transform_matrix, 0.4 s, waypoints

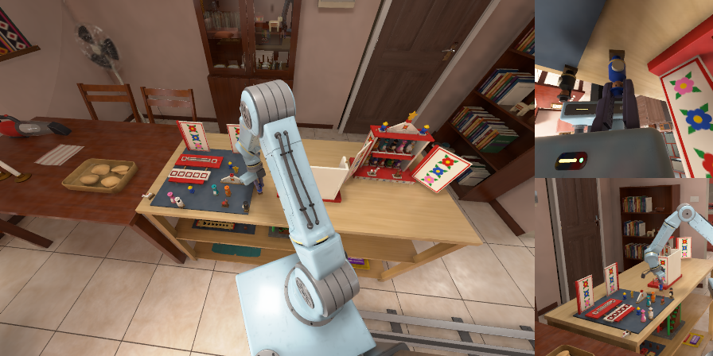R 499 24 85, -30 -15 -94, 41 -91 1, 13. Base. Head -19 49. Camera 14 159 710, 62 -21 -76, -32 -95 0
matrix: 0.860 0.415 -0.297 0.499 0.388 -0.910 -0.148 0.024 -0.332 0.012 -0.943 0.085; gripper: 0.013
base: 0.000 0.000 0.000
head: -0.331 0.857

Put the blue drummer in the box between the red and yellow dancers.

matrix: 0.906 0.273 -0.322 0.554 0.255 -0.962 -0.096 -0.084 -0.336 0.005 -0.942 0.141; gripper: 0.000
